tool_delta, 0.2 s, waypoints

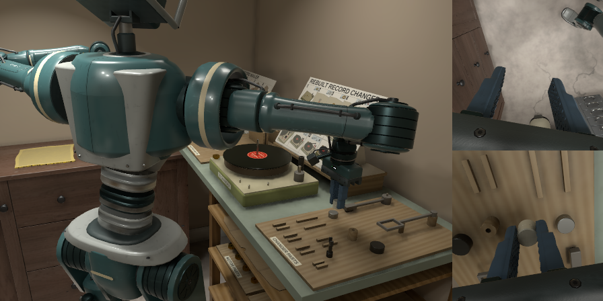R 313 489 923, 1 100 0, -38 0 92, 20. L -398 332 1225, 0 100 0, -2 0 -100, 50. Base. Camera 583, 0 35 94, 100 -1 0

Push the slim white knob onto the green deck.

R532551499500500500480 L500500500 B500500500
